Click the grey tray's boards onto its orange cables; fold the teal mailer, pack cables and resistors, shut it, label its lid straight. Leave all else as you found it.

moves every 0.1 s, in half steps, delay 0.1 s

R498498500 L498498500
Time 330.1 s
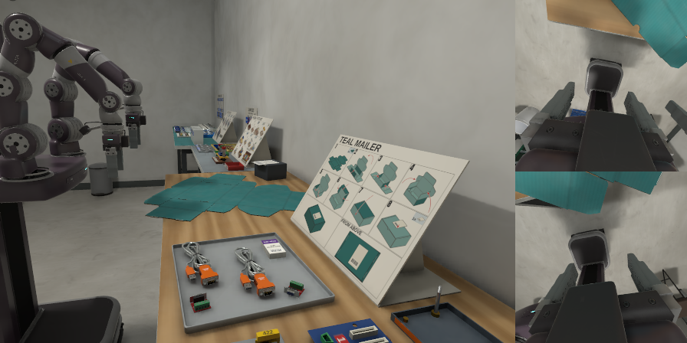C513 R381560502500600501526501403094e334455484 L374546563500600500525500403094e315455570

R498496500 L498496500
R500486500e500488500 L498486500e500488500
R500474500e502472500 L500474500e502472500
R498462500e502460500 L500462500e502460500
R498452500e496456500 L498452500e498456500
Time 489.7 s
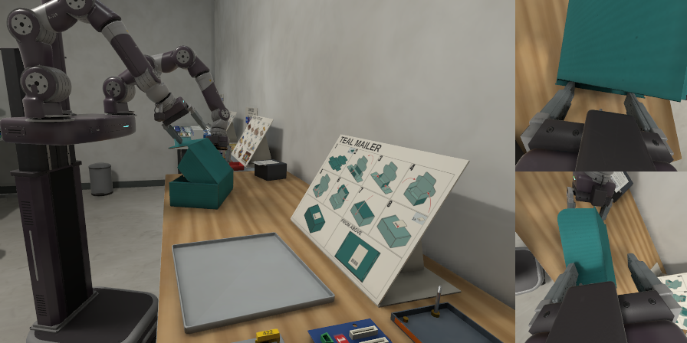C513 R441530527551576539585449489094e369432498 L457565560496590456401502512094e423456586

R504550498
R508550499
R518546497
R524542496500500500490
R516548497502500506500
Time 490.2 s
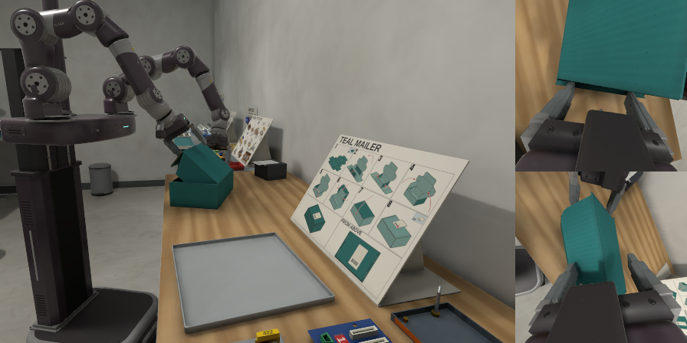C513 R442544527551577539585449489094e375442499 L457565560496590456401502512094e423456586

R502554498501500512483
R498550498500500506500
R498536498498500496497
R496526500500502500500
R492518499501502512500
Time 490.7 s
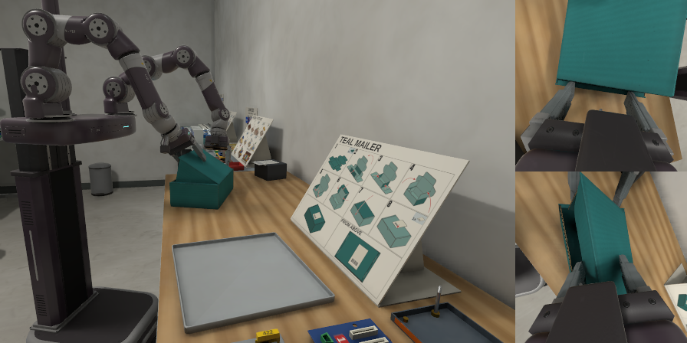C513 R444556527547579540588453489065e382451499 L457565560497590456401502512094e423456586

R490514501502500522500
R484510501502500528515
R480512501502500522500
R480514503501500512512
R482522503
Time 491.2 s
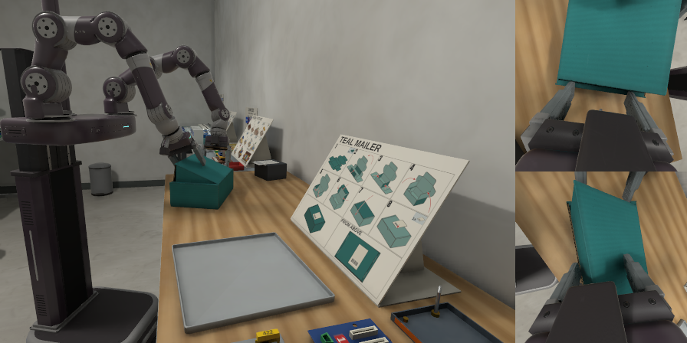C513 R441559527535584541594467488080e389449499 L457565560497590456401502512093e423456586

R486528501500500498500
R488532501
R490530499
R494528500
R496522500
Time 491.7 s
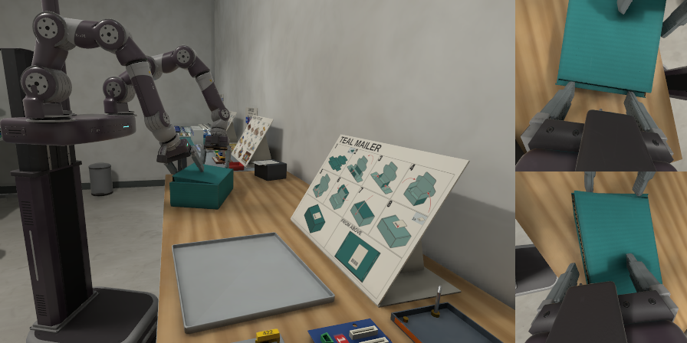C513 R438566528535584541594467488089e389454500 L457565560497590456401502512094e423456586

R496516500
R496510500
R496508500
R496508500500500504500
hold
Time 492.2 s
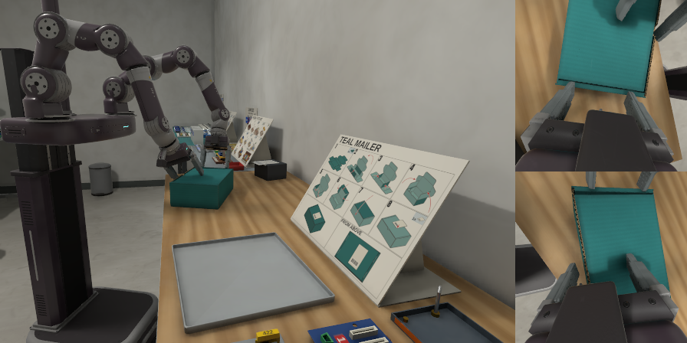C513 R438568528536584541593466488089e389457500 L457565560497590456401502512094e423456586

hold
R492474499 L495482508
R490444497500500504490 L499458520504500504488
R499442484492504495500 L508456525509490489500
R506460466485508489481 L514470523514482471484
R511468455481510485500 L519480521519476461500
